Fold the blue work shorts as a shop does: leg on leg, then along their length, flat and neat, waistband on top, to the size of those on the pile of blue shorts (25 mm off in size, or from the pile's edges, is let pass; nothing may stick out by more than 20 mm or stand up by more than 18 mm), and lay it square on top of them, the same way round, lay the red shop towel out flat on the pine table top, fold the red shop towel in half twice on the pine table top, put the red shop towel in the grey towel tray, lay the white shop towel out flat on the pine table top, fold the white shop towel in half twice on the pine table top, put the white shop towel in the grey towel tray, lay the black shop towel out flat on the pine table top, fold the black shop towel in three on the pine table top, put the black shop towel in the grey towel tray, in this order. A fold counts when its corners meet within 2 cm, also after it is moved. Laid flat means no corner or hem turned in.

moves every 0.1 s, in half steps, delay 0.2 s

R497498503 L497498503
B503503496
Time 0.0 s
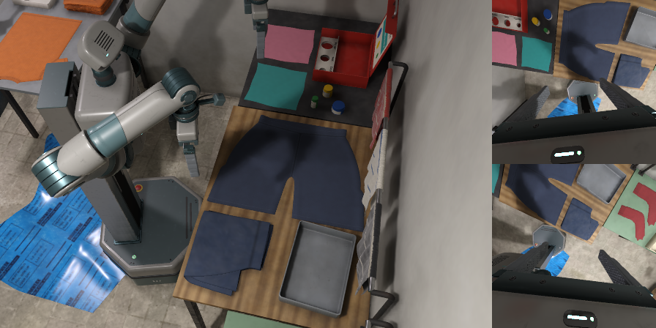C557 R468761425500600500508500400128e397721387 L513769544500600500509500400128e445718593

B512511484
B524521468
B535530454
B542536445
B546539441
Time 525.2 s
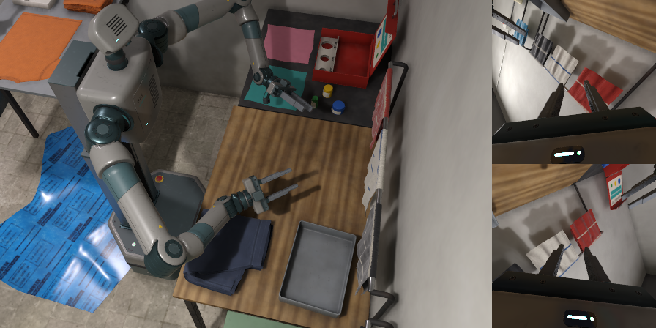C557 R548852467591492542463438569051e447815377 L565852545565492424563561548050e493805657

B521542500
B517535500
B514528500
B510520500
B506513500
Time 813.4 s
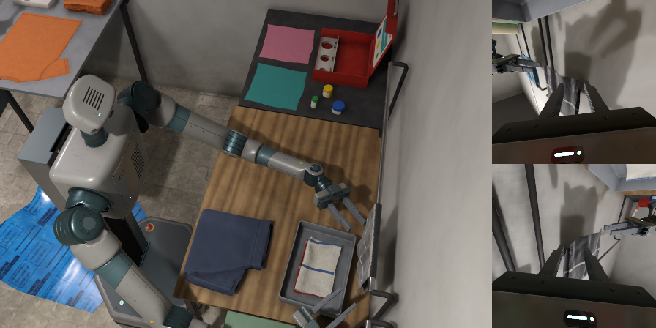C557 R582854355579489561439491578051e445863335 L596857415547484413588514545050e487865510

R505496505 L501496496
R510496511 L505494489
R519496518 L509492479
R523496521 L512492472
R527494523 L514490468
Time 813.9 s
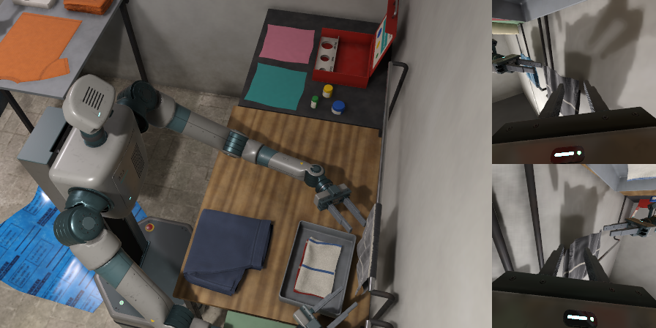C557 R583854356579489561438491578051e447862336 L597857413547484413588514545050e488865508

R528494525 L514492466
R523492521 L512492472
R516496516 L510492481
R509496509 L505494489
R503496506
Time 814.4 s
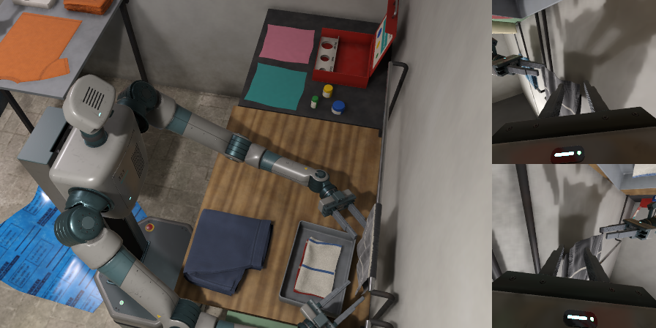C557 R589854361579489561438491578051e452860339 L601855406547484413588514545050e491861501

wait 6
R496496503
hold
hold
hold
R496498503500500500489 L496496501500500500490
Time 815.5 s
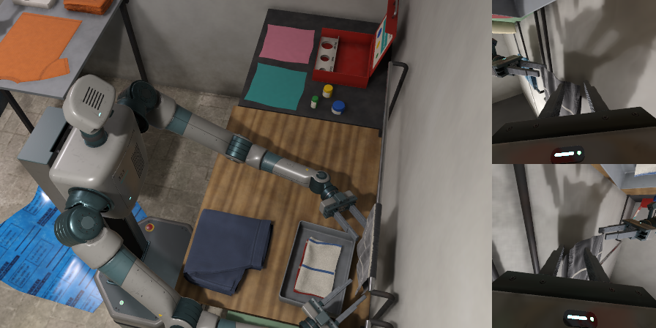C557 R589854361579489561438491578051e453860340 L601855406547484413588514545050e491861500

hold
hold
L498498502
R498496500500500500490 L498498502500500498490
hold
hold
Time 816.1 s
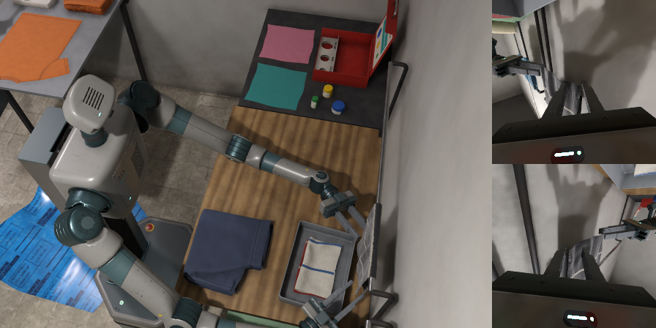C557 R589854361579489561438491578030e453860340 L601855406547484413588514545030e491861500

L496496501500500500500
hold
R496496503500500500490 L496496501500500500490
hold
L498498502
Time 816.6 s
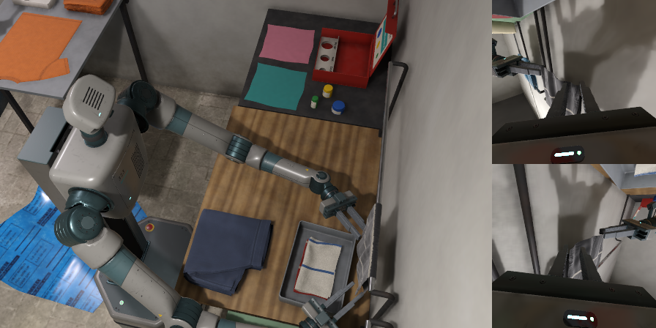C557 R589853361579489561438491578020e453860340 L601855406547484413588513545020e491861500

hold
R498498502500500500490 L498496502500500500490
hold
hold
hold
R496496503500500500495 L496498503500500500495
